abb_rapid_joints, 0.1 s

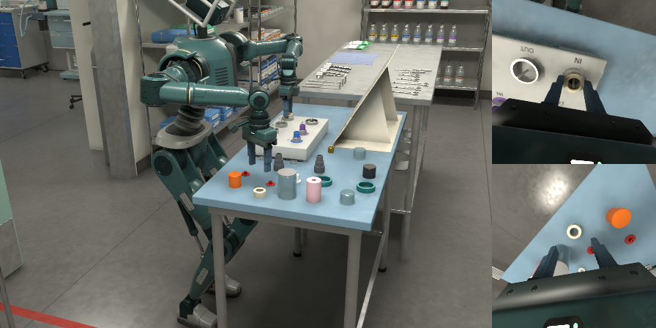R joints 118 76 -122 103 -85 84 145, 412 -418 107, 0 0 -100, -87 50 0, 63. L joints 90 57 -94 137 -93 87 -100, 308 188 83, 0 0 -100, 0 100 0, 38. Torso joints 377. Base. Camera 945 -1804 728, -36 85 -38, 93 37 -3
T_ROB_R: MoveAbsJ [118.3,76.5,-122.2,103.4,-84.6,84.1,144.7], vmax, fine, tool0;
T_ROB_R: g_MoveTo 62.6;
T_ROB_L: MoveAbsJ [89.5,57.2,-94.4,136.7,-93.4,86.9,-100.2], vmax, fine, tool0;
T_ROB_L: g_MoveTo 38.1;
Set_torso [376.8];
Set_base [0.0,0.0,0.0];

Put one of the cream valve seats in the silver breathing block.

T_ROB_L: MoveAbsJ [89.2,57.2,-94.6,136.7,-93.8,86.7,-100.2], vmax, fine, tool0;
T_ROB_L: g_MoveTo 33.7;
Set_base [0.0,-0.1,0.0];
